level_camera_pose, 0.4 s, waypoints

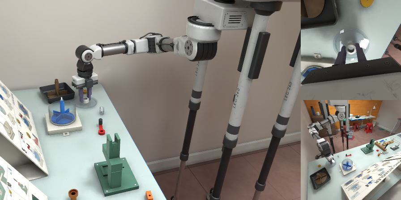R -250 711 1260, -1 100 0, 75 1 66, 29. Base. Camera 743, 4 48 88, 100 -8 0
R438678565499600500575501566029 B500500500

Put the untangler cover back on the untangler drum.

R430646542499600500575501566000
